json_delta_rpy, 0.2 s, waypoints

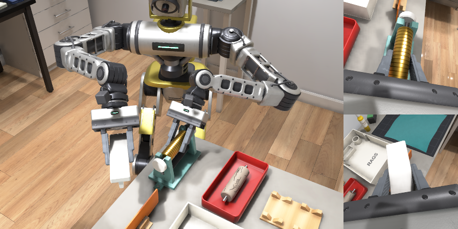R 684 -27 1001, 73 22 -64, 29 -96 0, 43. L 503 83 884, 65 -28 -71, -39 -92 0, 35. Base. Camera 1227 188 1599, -77 -12 -63, -15 99 -2

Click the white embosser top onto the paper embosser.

{"right": {"position": {"x": -0.4, "y": -0.1, "z": 0.6}, "grip": 0.29}, "left": {"position": {"x": -0.6, "y": -0.2, "z": -9.0}, "rotation": {"roll": 0.0, "pitch": -0.1, "yaw": -0.1}, "grip": 0.22}}
